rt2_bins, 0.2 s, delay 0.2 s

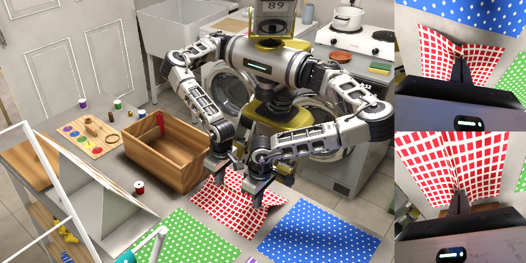R 418 81 39, 0 -5 -100, 100 0 0, 2. L 419 230 39, 0 0 -100, 100 0 0, 2. Base. Camera 1049 610 852, -57 -56 -59, -67 74 -5

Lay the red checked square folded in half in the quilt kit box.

0 128 128 144 128 128 128 248 128 128 144 128 128 128 248 128 128 128
